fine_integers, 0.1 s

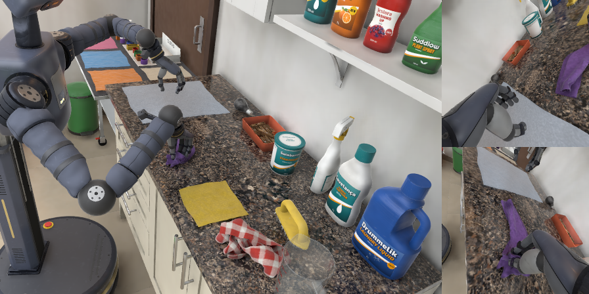R 501 -124 760, -3 -7 -100, 42 91 -8, 0, tips 15 39 126, 23 53 127, 4 52 126, -12 47 122, -28 49 109. L 490 215 847, 0 0 -100, -99 16 0, 45, tips 15 -17 124, 21 -76 125, 4 -77 125, -13 -77 122, -28 -78 109. Base. Camera 434 -1147 1509, 18 81 -56, 98 -13 12
50128,-12371,76012,-6676,-30518,1250,0,1500,3948,12554,2297,5308,12653,403,5197,12596,-1238,4731,12197,-2798,4893,10924,48951,21482,84677,-20291,23959,-20,4464,1535,-1689,12406,2083,-7638,12512,405,-7667,12508,-1261,-7665,12166,-2798,-7832,10918,0,0,0

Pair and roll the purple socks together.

50249,-11966,77213,-6637,-30331,2446,0,2000,7924,10494,1823,2958,11532,487,4078,12005,-1237,4810,12113,-2789,4890,10924,48935,21490,84680,-20290,23964,-26,4444,1525,-1713,12404,2095,-7691,12491,402,-7677,12513,-1252,-7678,12142,-2845,-7752,10947,8,0,-2
